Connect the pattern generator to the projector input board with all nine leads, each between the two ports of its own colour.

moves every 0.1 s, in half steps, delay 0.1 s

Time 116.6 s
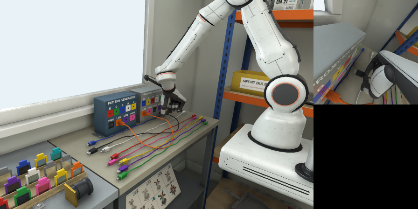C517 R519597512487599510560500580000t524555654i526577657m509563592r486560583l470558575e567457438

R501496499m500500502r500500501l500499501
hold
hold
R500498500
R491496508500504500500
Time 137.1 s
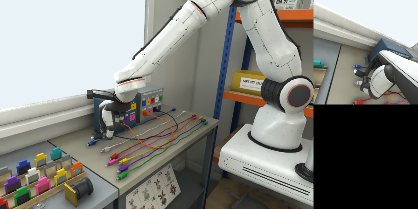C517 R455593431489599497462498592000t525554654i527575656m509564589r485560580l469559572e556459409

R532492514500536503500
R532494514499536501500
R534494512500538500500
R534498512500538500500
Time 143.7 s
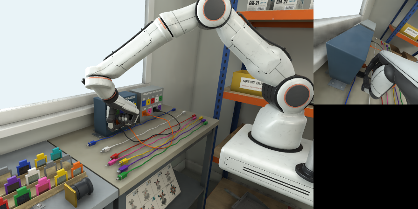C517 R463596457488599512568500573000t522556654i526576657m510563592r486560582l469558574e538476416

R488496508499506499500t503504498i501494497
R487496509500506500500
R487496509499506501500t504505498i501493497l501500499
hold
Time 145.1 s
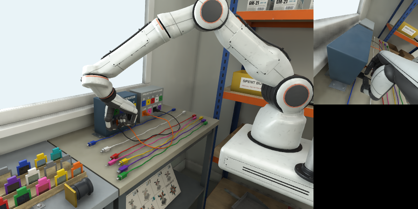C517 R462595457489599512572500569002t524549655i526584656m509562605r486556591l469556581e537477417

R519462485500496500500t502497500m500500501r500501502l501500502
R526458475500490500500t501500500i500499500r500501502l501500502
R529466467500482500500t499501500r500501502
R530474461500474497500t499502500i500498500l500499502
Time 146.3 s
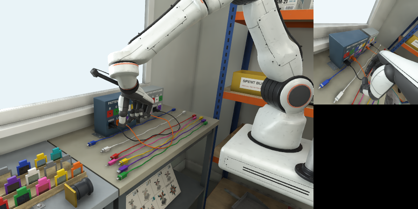C517 R475582440487599506540500592003t525549655i525585657m509561605r486557594l470555585e558457409

R501500501499500499500
hold
hold
hold
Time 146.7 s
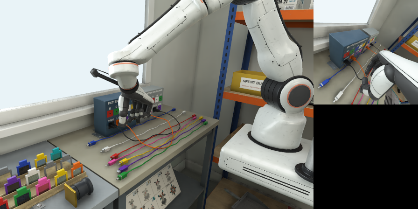C517 R475582440487599506540500592003t525549655i525585657m509561605r486557594l470555585e558457409

Rt500495506i498506508
Rt499478518i496526519
Rt499454522i495548520
Rt498448514i497549510
Rt499458503i501531501
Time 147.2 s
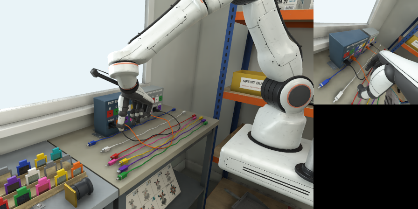C517 R475582440487599506540500592055t524516676i520624679m509561605r486557594l470555585e558457409

Rt498479498i501516497
Rt499491498i501507498
hold
hold
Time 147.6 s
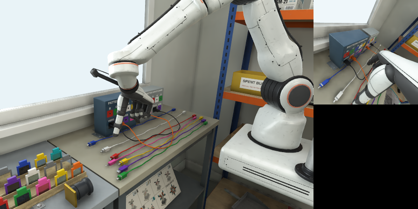C517 R475582440487599506540500592098t522485675i521647676m509561605r486557594l470555585e558457409

R504498496500494500500t500501501i500493502
R505498490500488500500t500507501i500486502
R506498483501480501500t500512501i500482502
R508498479501474501500t500515501i500487500
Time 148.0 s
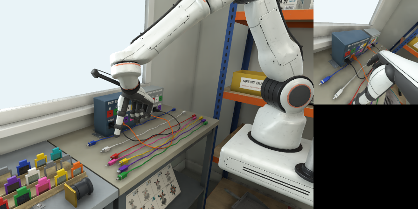C517 R475582438487599505534500594089t522489676i521637678m509561605r486557594l470555585e559456409

R508498473500468500500t499513500i500489500
R508498471500464500500t499512500i500489500
R508498471500462500500t500512500i500488500
R509500472499462501500t500512500i500489500
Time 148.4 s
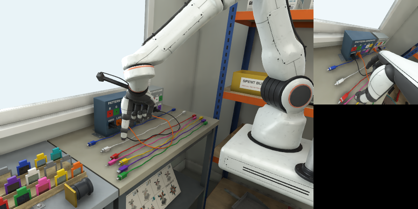C517 R477582432486599502509499600064t521506677i521621678m509561605r486557594l470555585e566453407

R509500472499464501500t500511500i500488500
R508500473500464500500t500510500i500488500
R508500473500462500500t500510500i500488500
R508502473499464501500t500510500i500488500
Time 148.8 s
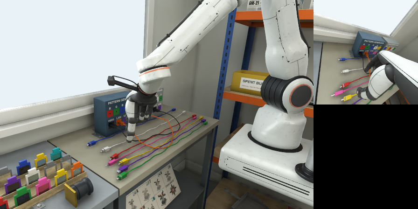C517 R478583426486599498480500598043t521520677i521606678m509561605r486557594l470555585e573450407

R508502473499464501500t500510500i500488500
R507502475500462500500t500510500i500487500
R508502473500462500500t500511500i500487500
R508504473499464501500t500511500i500494500
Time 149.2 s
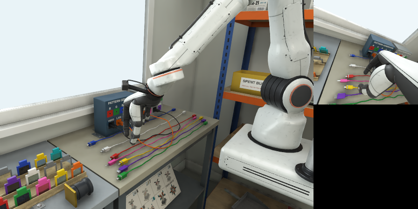C517 R479583419488599494453500588023t521532677i522591679m509561605r486557594l470555585e579447408

R505508470499464501500t500511500i500495500
R507514469499464501500t500511500
R508520468499468501500t500502499i501493498m500500499r500500499l500500499
R508522468499474501500t500501500i500500499m500501500r500501500l501500500
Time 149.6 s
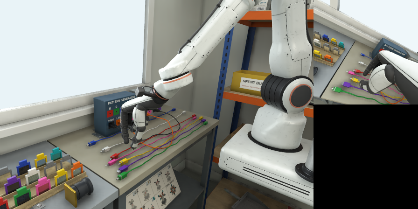C517 R481586412490599490430500572006t521546677i522585679m509561605r486557594l470555585e583446408

R505518476499480501500t500501499i500499499r500501500l501500500
R505514485500488500500t501510498i501494498m500500498r500500498l500500498
R504506493500494500500t501517496i502486496m500499495r500500496l500500496
Rt502518495i503484495r500500496l501500496
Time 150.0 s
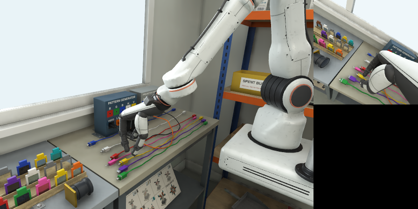C517 R482590407492599489421500562000t522551675i523579676m509562604r486557593l470556583e581447408

Rt499494502i498509503m500500503r500500502l500500502
Ri498511503m500500503l500500503
Rm500500503
Rt500497501m500500501l500500501
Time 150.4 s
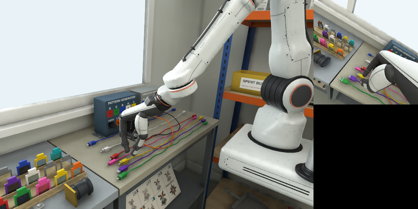C517 R482590407491599489421500561001t521550676i522582678m509562605r486557593l470556584e581447408

hold
hold
R493506490
R488514478499502501500
R484522471
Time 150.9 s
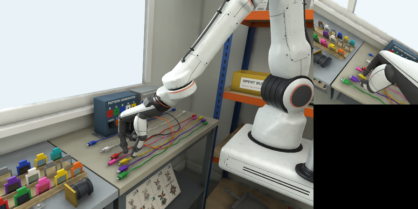C517 R481591405491599489421500562003t521548677i522584678m509562606r486557594l470555584e580447408

R485528470500502500500
R489528480
R497524491
R500514500
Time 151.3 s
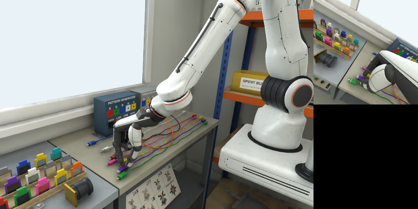C517 R478598400491599489422500563003t521548677i522584678m509562606r486557594l470555584e572450404

R501506501
R501502501
hold
R501502501
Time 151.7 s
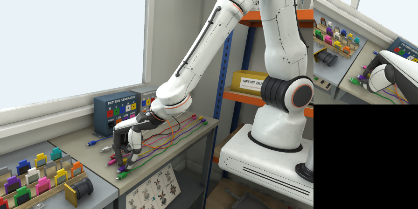C517 R478600400491599489422500563003t521549677i522584678m509562606r486557594l470555584e570451404

R501502501
hold
R503500500
hold
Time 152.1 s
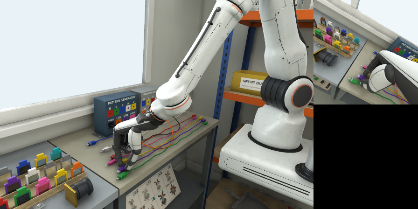C517 R478600400491599489422500563003t521548677i522584678m509562606r486557594l470555584e570451404

hold
Ri500501500
Rt500497500i499504500
R503502500
R504504499
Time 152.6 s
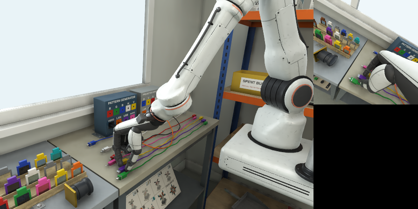C517 R478600400491599489422500563004t521548677i522585678m509562606r486557594l470555584e570451403

R503504497i500501500
R503504500
R503504500
hold
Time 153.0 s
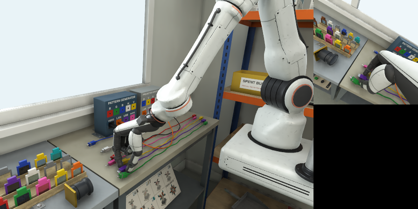C517 R478601400491599489422500563007t521546676i522587678m509562606r486557594l470555584e569452403

hold
Rt500498500
Rt500498501
hold
Rt500497501
hold
Rt500504500i500496500
hold
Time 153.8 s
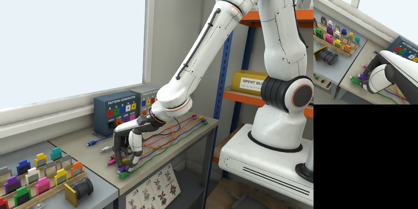C517 R478601399491599489422500563007t521547676i522587678m509562606r486557594l470555584e569452403

Ri500496500
Rt500506500
R501504501t501509498i501492498m500500499r500500499l501500499
Rt502519494i503483494m500500495r500500496l501501496
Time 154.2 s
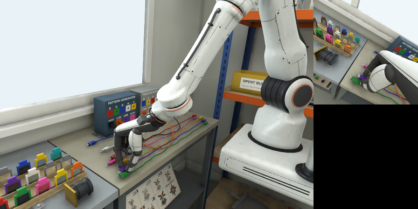C517 R478601399491599489422500563004t521548677i522584678m509562606r486557594l470555584e569452403

Rt503527490i505474490
Rm500500495r500500496l501501496
Rm500500495r500500496l501501497
Rr500500496l501501497
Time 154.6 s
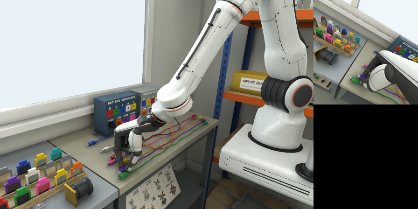C517 R479601399491599489422500563000t522551677i524582678m509562601r486557590l470557580e569452403

Rm500500496r499501496l500501497
Rm500500496r499501496l500500497
Rm500500496r499501496l500501497
R500496503m500500496r500501496l500501497
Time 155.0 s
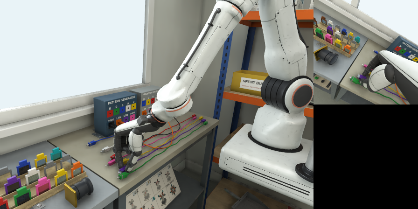C517 R479601399491599489422500563000t522551677i524582678m509562594r486558584l470558576e569452403

R499482501m500501496l500501497
R496464504r500502498l500501498
R491450505500502500500
R478452512500506500500
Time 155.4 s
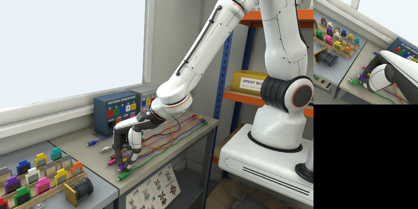C517 R478597400491599489422500563001t521551677i524582678m509563590r486559581l469559573e572450404

R457464521500512500500m500501499r499502499
R441480531500518500500
R429492536500522500500
R425496537500522500500
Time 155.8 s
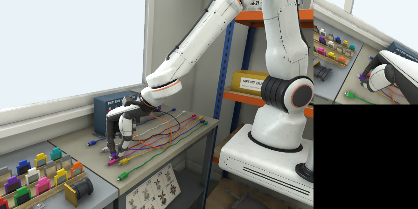C517 R469590404490599490428500569001t521551677i524582678m509564589r485561580l469560572e571450405

R425498537500522500500
R435504533501520501500
R451516524501516501500
R470528515501512501500
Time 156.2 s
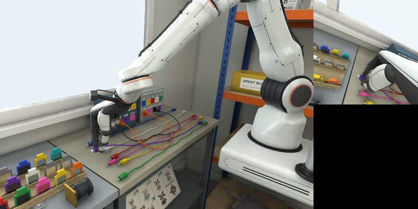C517 R452590412490599491440501580001t521551677i524582678m509564589r485561580l469560572e559457405

R484538509501508504500
R494536505501504504500
R499526501
R500518500
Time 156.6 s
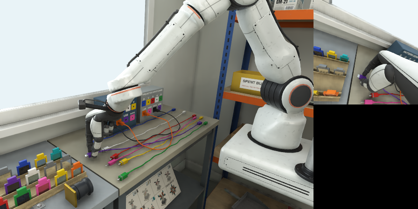C517 R447598414488599492445501584001t521551677i524582678m509564589r485561580l469560572e551462404

R500514500
R503510500
hold
hold
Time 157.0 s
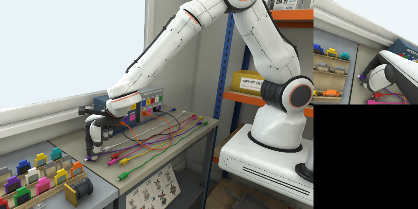C517 R447601414488599492446500584001t521551676i524582678m509564589r485561580l469560572e549464404

R501498501
hold
hold
R503498500
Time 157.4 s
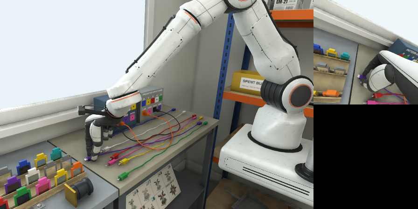C517 R447601414488599492446500584001t521551676i524582678m509564589r485561580l469560572e549464404

Rt503524491i502477491
Rt501512497i500489497
Rt500499500i501500500
Ri501501500
